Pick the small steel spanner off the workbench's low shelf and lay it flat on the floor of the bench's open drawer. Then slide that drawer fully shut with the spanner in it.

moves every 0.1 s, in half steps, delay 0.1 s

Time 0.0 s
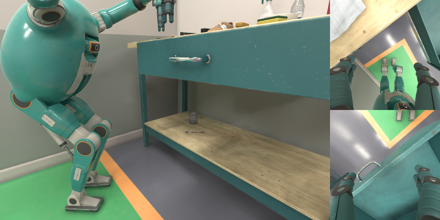C517 R506474401500600500502500600126t500425646i512574647m488574647e439428367 L497469515500600501498501400126t500575645i512426647m488426647e464422580

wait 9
R498502499t500501500i500499500m500499500 L498504499t500499500i500501500m500501500
R494506494508500498500t500505500i500495500m500495500 L496524495505504496500t500491500i500509500m500509500
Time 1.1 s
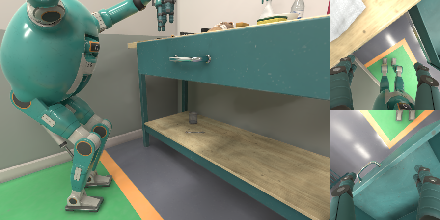C517 R506474401500600500502500600126t500425646i512574647m488574647e439428367 L497469515500600501498501400126t500575645i512426647m488426647e464422580

R491514487518498495500 L493548488512506493500t500488500i500512500m500512500
R486522481524498492500t500504500i500496500m500496500 L489572484516508489500t500489500i500511500m500511500
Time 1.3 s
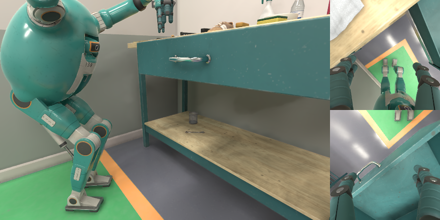C517 R505475400501600504502496600125t500428646i512570647m488570647e438429366 L497473515501600503496503400122t500570646i512431647m488431647e464423580

R480526475528498490500t500504500i500496500m500496500 L489590481518510488500t500491500i500511500m500511500
R479528474531498489500i500496500m500496500 L489600484520512487500t500493500i500511500m500511500
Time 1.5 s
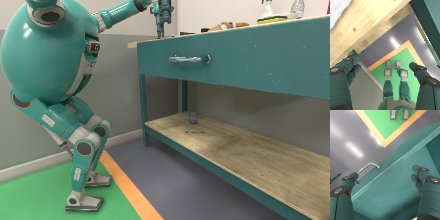C517 R503478398505599513501487599121t500430646i512568647m488568647e433431362 L496481513506599510493510401108t500563646i512438647m488438647e466425578

R476530475534496488500t500503500i500496500m500496500 L493608486520514487500t500494500i500511500m500511500e528528461
R475532477534496488500t500503500i500496500m500496500 L497612486519512486500t500494500i500511500m500511500e528530456
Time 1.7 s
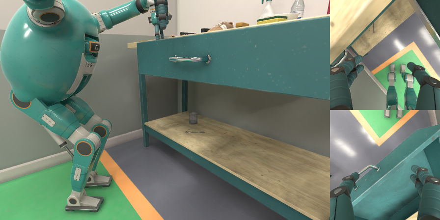C517 R501481396509597525499475597115t500433646i512565647m488565647e427434358 L495492512511598517489518402096t500559646i512445647m488445647e469428575

R473532475532498487500i500496500m500496500 L500612488519510486500t500494499i500511497m500511497
R475532477532500487500t500503500 L502612489519510486500t500493499i500511493m500511493
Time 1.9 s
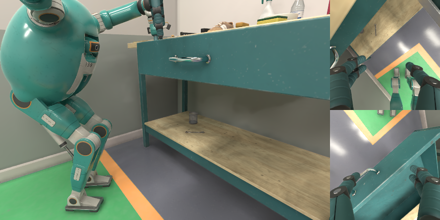C517 R499483394511593534497466594112t500434646i512564647m488564647e420436355 L494501511516596521487523404089t500556646i512450647m488450647e472431570

R474536478532500487500t500503499i500497499m500497499 L504612491519510486500t500492500i500512488m500512488
R473538483531500485500t500503499i500497499m500497499 L502612489519508486500t500491498i500512486m500512486
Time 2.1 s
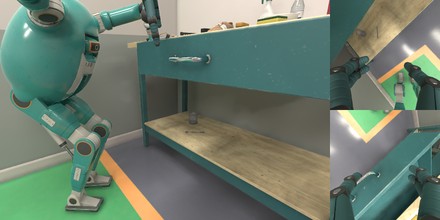C517 R496488391516587547494453588108t500436646i512561647m488561647e413437353 L495516509523593529484532407075t500551645i512459643m488459643e475436565

R474540485531500485500t500503500i500496500m500496500e466506494 L501612487518506488500t500491495i500511490m500511490e523562431
R478542493530500483500t500503500i500495500m500495500e461512494 L503610485518506488500t500491491i500510495m500510495
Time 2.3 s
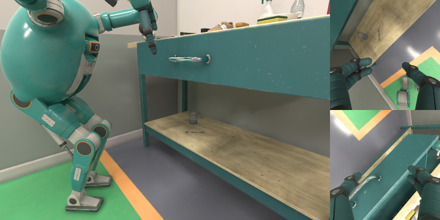C517 R493492390521579557491443582103t500438645i512559646m488559646e407439351 L495528508528590534483540410061t500546645i512467634m488467634e478443558

R479546499528502482500t500504500i500494500m500494500 L501610484518506488500t500490488i500503498m500503498
R482542505529504481500t500504500 L497610482518502488500t500489488i500504499m500504499
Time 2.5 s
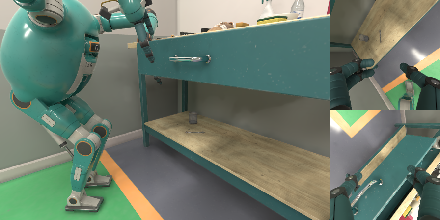C517 R491496389526571565487435575099t500440646i512556647m488556647e402440351 L495540507533586540483547413050t500539639i512472631m488472631e480450550

R480546506528504482500t500503500i500495500m500495500 L496610481518500488500t500490492i500502500m500502500
R478542508526504481500t500503500i500495500m500495500 L496606481516500489500t500493496
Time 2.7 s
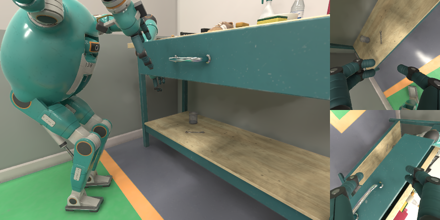C517 R489501390531562572484428568093t500442645i512553646m488553646e399441350 L495552505537581545485553416042t500532631i512474630m488474630e480459542

R477536509522504484500t500504500i500494500m500494500 L495594482515500491500t500502504i500502500m500502500
R480530509519504486500t500504500i500495500m500495500 L495580485513500491500t500498502i500507498m500507498
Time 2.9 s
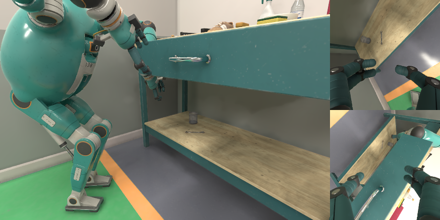C517 R487505391536552577480424561089t500444645i512550646m488550646e398442350 L495563503539577550487559420036t500528629i512475631m488475631e479469534

R486522507515504488500t500504500i500495500m500495500 L496562488510500492500t500499500i500500499m500500499
R492512505t500504500i500495500m500495500 L497534493t500491495i500503499m500503499
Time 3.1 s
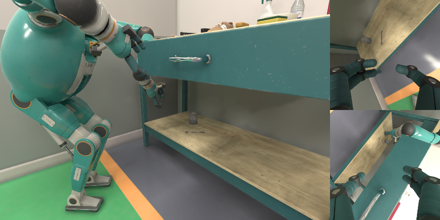C517 R485508392540545580477421556084t500446645i512547646m488547646e397442350 L494571501542573554489563423035t500529632i512478630m488478630e476477527

R496504502t500504500i500495500m500495500 Lt500498498i500497501m500497501
R499500502500500500500t500505500i500495500m500495500
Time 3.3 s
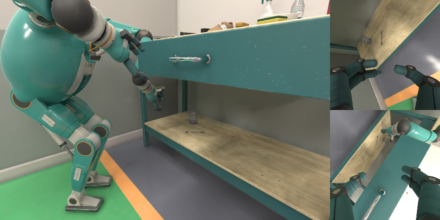C517 R484509393541543580476420555079t500449645i512544646m488544646e397443350 L494574501543572555490564424030t500525629i512478630m488478630e474482524

R500500500t500505500i500495500m500495500 L500500500t500502501
Rt500505500i500495500m500495500
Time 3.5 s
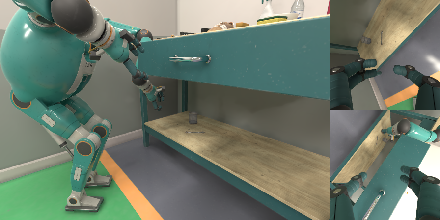C517 R484509393541543580476420555073t500451645i512542646m488542646e397443350 L494574501543572555490564424032t500526629i512476630m488476630e474481524

Rt500504500i500495500m500495500
Rt500504500i500495500m500495500
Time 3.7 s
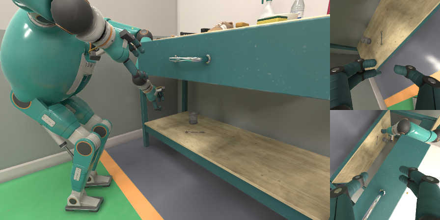C517 R484509393541543580476420555068t500454645i512539646m488539646e397443350 L494574501543572554490564424033t500526630i512476630m488476630e474481524

Rt500505500i500495500m500495500
Rt500505500i500495500m500495500
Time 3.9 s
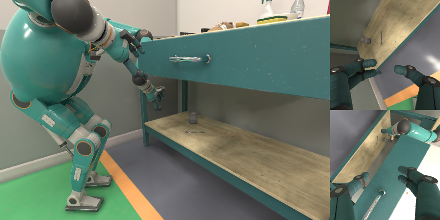C517 R484509393541543580476420555063t500456645i512536646m488536646e397443350 L494574501543572554490564423034t500526630i512476630m488476630e474481524

Rt500505500i500495500m500495500
R500502500t500505500i500495500m500495500
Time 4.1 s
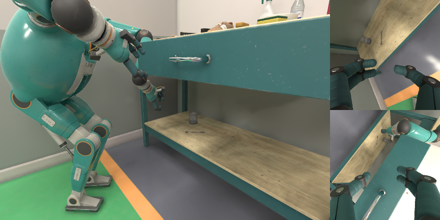C517 R484509393541543580476420555057t500459645i512534646m488534646e397443350 L494574501543572554490564423034t500526630i512476630m488476630e474481524

R500506500t500505500i500495500m500495500 L499506502
R498514499t500505500i500495500m500495500e508502503 L499516502e501514498
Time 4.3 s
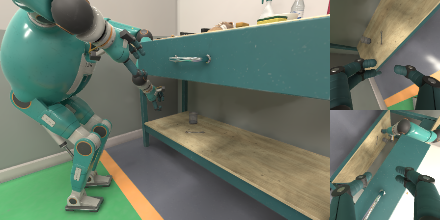C517 R484509393541543580476420555052t500462645i512531647m488531647e397443350 L494574501543572554490564423034t500526630i512476630m488476630e474481524

R498522499t500505500i500495500m500495500e509510504 L498526499502500501500e503526499
R500532500t500505500i500495500m500495500e508520503 L498532499e504534500
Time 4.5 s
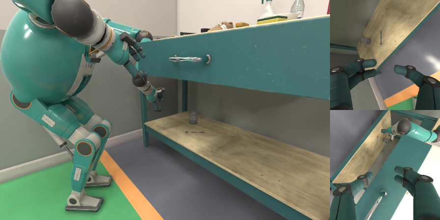C517 R484511393541543581476420555046t500465645i512528646m488528646e398443350 L494576501542572555490564424034t500526630i512476630m488476630e474483524

R503534499t500505500i500495500m500495500e506528502 L500534500500500500500e506538502
R500542500t500505500i500495500m500495500e509532501 L500542500e507544504
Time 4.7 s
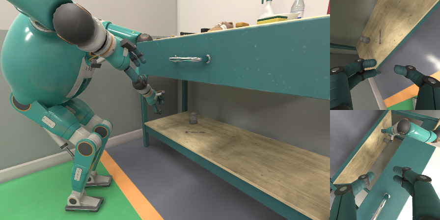C517 R484515393541543581476420555040t500468645i512525646m488525646e399445350 L494580501542572555489564424034t500526630i512476630m488476630e475487524

R500550500t500505500i500495500m500495500e511534502 L500550500e506550502
R500554500t500505500i500495500m500495500e515536503 L500554500e503554499
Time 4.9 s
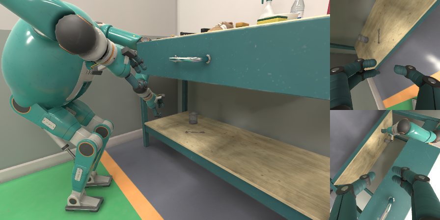C517 R484520393541543581476420555035t500471645i512522646m488522646e400448351 L494585501542572555489564424034t500526630i512476630m488476630e475492524

R500548500t500505500i500495500m500495500e511534502 L500548500e504550500
R500544500t500505500i500495500m500495500e509534501 L500546500e506548502
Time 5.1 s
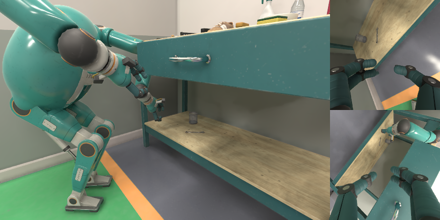C517 R484526393541543581476420554029t500474645i512520646m488520646e401452351 L494591501542572555489564424034t500526630i512476630m488476630e476497524

R500544500t500505500i500495500m500495500e508534503 L500544500e506546502
R501540498t500505500i500495500m500495500e506534502 L500540500e508542503
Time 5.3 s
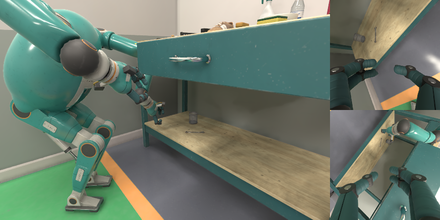C517 R484531393541543581476419554023t500477645i512517646m488517646e402456351 L494596501542572555489564424034t500526630i512476630m488476630e476503524

R501540498499500502500t500505500i500495500m500495500e506534502 L500540500e509542501
R500542500t500505500i500495500m500495500e508534503 L500542500e509546501
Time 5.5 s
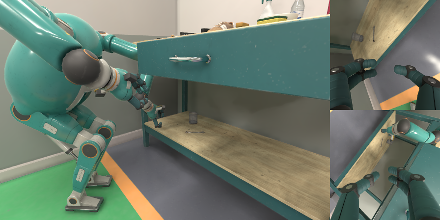C517 R484535392541543581476420554018t500479645i512514647m488514647e403460351 L494600501542572555489564424034t500526630i512476630m488476630e477507525

R500542500t500505500i500495500m500495500e508536503 L500542500e511546502
R500544500t500505500i500495500m500495500e508536503 L501544498e511546502
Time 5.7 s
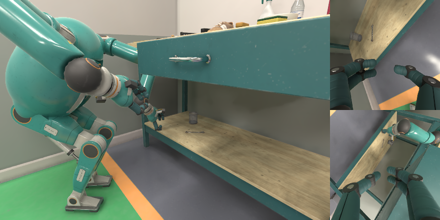C517 R484540393540543581477420555012t500482645i512511647m488511647e404463351 L493605501542572555489564424034t500526630i512476630m488476630e478512525

R500542500t500505500i500495500m500495500e508536503 L501542498e511546502
R502544501t500505500i500495500m500495500e508536503 L500544500e511548502
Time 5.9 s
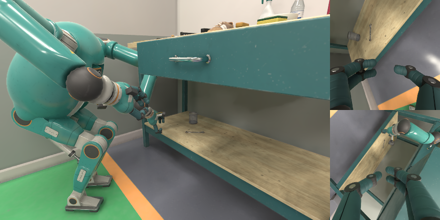C517 R484545393541543581477419555006t500485645i512509647m488509647e405467352 L494610501542572555489564424034t500526630i512476630m488476630e479517525

R502542501t500505500i500496500m500496500e508536503 L502544501e512548503
R500540500t500505500e507534504 L502542501502500501500e512546503
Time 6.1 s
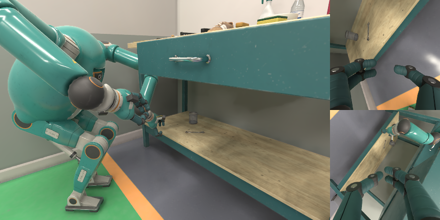C517 R484549393541543581477420555001t500488645i512506647m488506647e406471352 L493614501542572555489564424034t500526630i512476630m488476630e480523525

R500542500t500505500e509534504 L500542500e512548503
R500542500t500501500e509534504 L498542499e512546503
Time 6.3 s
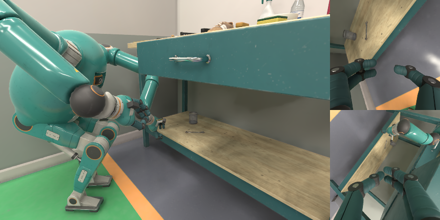C517 R484554393541543581477420555000t500491645i512504647m488504647e406475352 L494619501542572555489564424034t500526630i512476630m488476630e481528525

R500540500t500505498i500495498m500495498e508534505 L500542500e515546503
R501540498t500513493i500489495m500489495e508534505 L500542500e517548504
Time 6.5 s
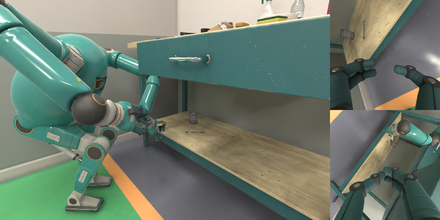C517 R484558393541543581477419555000t500492646i512504647m488504647e408478353 L494623501542572555489564424034t500526630i512476630m488476630e483533525

R500544500t500521487i500483490m500483490e510534506 L500542500e517550504
R502542501t500517490i500486493m500486493e510534506 L500542500e517548504
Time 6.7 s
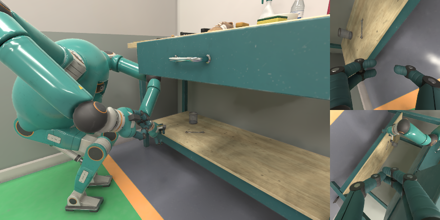C517 R484563392541543581477419555000t500495644i512502646m488502646e408482354 L494628501542572555489564424034t500526630i512476630m488476630e484538526

R500540500t500509495i500492496m500492496e510534506 L500542500e517550504
R500542500t500502499i500498499m500498499e510534506 L502542501e515550503
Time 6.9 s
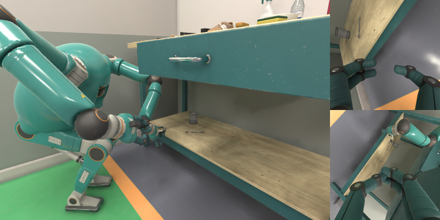C517 R484567393541543581477419555000t500496643i512500645m488500645e410486354 L494632501542572555489564424034t500526630i512476630m488476630e486544526

R500542500t500498501i500502501m500502501e513534506 L503542499e513550501
R500538500e512530508 L501538498e513546501
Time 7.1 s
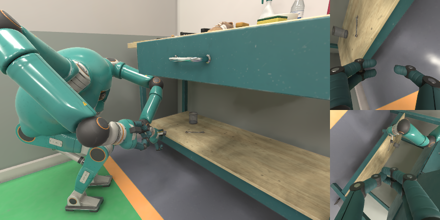C517 R484572393541543581477419555000t500495644i512501645m488501645e411489355 L494637501542572555489564424034t500526630i512476630m488476630e488549526

R500540500t500499500e512530508 L500540500e513546501
R500540500499500497500e513530506 L500540500498500499500e513546501
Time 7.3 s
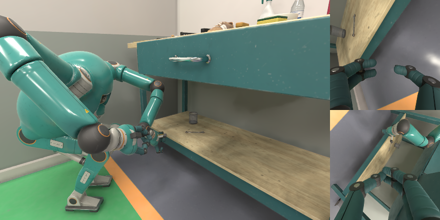C517 R484576392541543581477419555000t500494644i512503646m488503646e412493356 L494641501542572555489564424034t500526630i512476630m488476630e489554526

R500538500e513528506 L500538500e511544502
R500538500e516528505 L502538501e507544500
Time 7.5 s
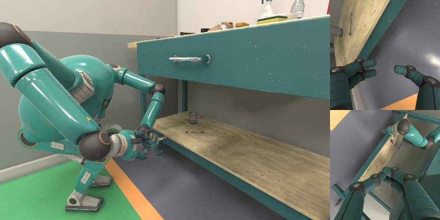C517 R484580392541543581476420555000t500494644i512503646m488503646e413496357 L494645501542573554489563423034t500526630i512476630m488476630e491559526

R500534500e516524505 L502536501e507540500
R499528502e510520506 L500530500e507534500
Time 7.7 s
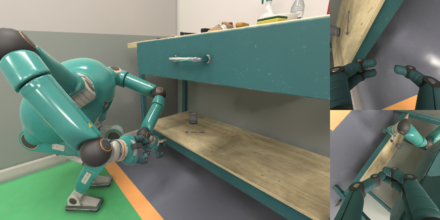C517 R484585393541543581476420555000t500494644i512503646m488503646e415499357 L494650501542573554489564424034t500526630i512476630m488476630e492564527

R499522502t500501500i500499500m500499500e510516506 L500522500e506528499
R500516500e509508504 L500514500e503518499
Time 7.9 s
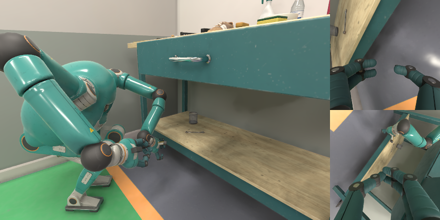C517 R484587393541542581476420554000t500494644i512503646m488503646e416501358 L494652501542573554489564424034t500526630i512476630m488476630e492568527

R498508499e511502502 L500506500
hold
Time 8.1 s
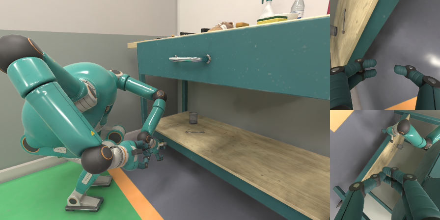C517 R484589393541543581476420555000t500494644i512502646m488502646e417502358 L494653501542573554489564424034t500526630i512476630m488476630e493570527

L500502500
L500502500501500498500
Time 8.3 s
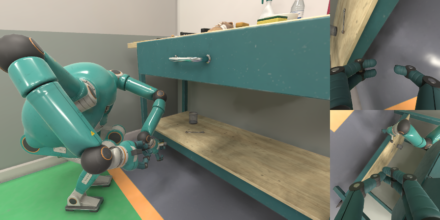C517 R484589393541542581476420554000t500494644i512502646m488502646e418502359 L494653501542573554489564423034t500526630i512476630m488476630e493570527

hold
L500502500500500500500
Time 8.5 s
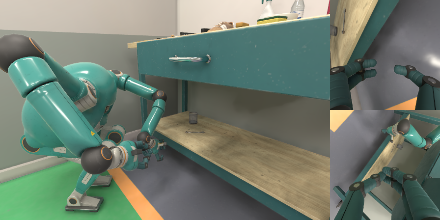C517 R484589393541542581476420554000t500494644i512502646m488502646e418502359 L494654501543572555490564424034t500526630i512476630m488476630e493570527

hold
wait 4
L518490505497496505500
